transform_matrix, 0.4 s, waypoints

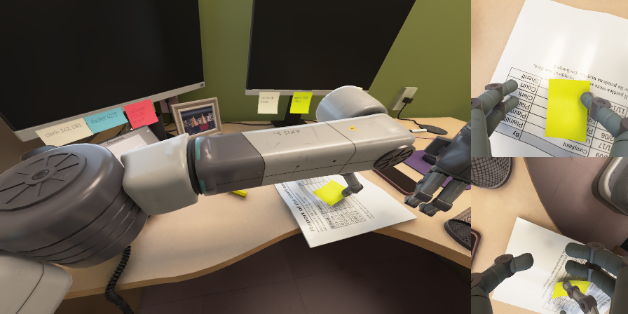R 540 -430 86, 0 0 -100, -57 82 0, 35, tips 0 -27 130, 12 25 130, -12 25 131. L 653 -321 36, 21 -39 -90, -90 -43 -3, 79, tips 0 48 143, 12 -48 147, -12 -47 147. Head -6 8. Camera 366 -13 340, 79 -11 -60, -9 -99 5
right matrix: -0.820 -0.573 0.005 0.540 -0.573 0.820 0.000 -0.430 -0.004 -0.003 -1.000 0.086; gripper: 0.035; thumb: 0.000 -0.027 0.130; index: 0.012 0.025 0.130; middle: -0.012 0.025 0.131
left matrix: 0.369 -0.904 0.214 0.653 -0.817 -0.426 -0.389 -0.321 0.443 -0.031 -0.896 0.036; gripper: 0.079; thumb: 0.000 0.048 0.143; index: 0.012 -0.048 0.147; middle: -0.012 -0.047 0.147
head: -0.108 0.143

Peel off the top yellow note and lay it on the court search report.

right index: 0.012 0.026 0.130; middle: -0.012 0.026 0.130
left matrix: 0.369 -0.904 0.214 0.653 -0.817 -0.425 -0.389 -0.322 0.443 -0.031 -0.896 0.036; gripper: 0.078; thumb: 0.000 0.047 0.144; middle: -0.012 -0.048 0.147
